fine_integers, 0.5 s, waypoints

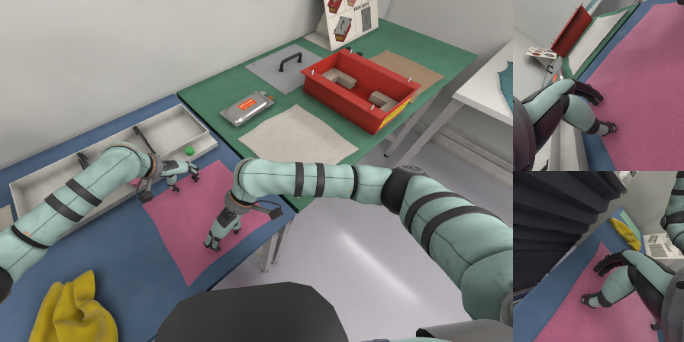R 305 43 13, -1 2 -100, -54 84 3, 46, tips 13 10 104, 20 69 106, 5 69 105. L 480 156 14, 1 -2 -100, -55 84 -2, 46, tips 13 -10 105, 20 -69 106, 5 -69 105. Base. Camera 113 -8 577, 57 -7 -82, -11 -99 1
30450,4278,1307,8861,-30082,-385,4607,1260,996,10436,2008,6857,10551,526,6869,10497,47987,15639,1353,-8915,30047,-323,4558,1340,-1037,10516,1983,-6858,10552,508,-6852,10494,0,0,0

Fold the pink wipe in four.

30477,4321,938,8870,-30070,-396,4632,1203,1001,10439,1960,6927,10551,527,6975,10527,48027,15595,822,-8903,30047,-356,4659,1139,-938,10415,1986,-6930,10517,511,-6771,10536,35,-31,0
